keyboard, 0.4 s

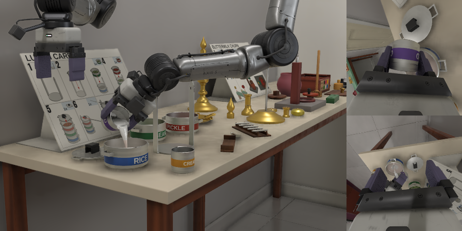R -258 98 1036, 0 100 0, -85 0 53, 94. L -147 225 1132, -69 72 10, 71 65 25, 55. Base. Camera 331, 0 18 98, 100 0 0

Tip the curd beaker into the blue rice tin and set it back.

L> d4 r6 s4 i11 j9 x5
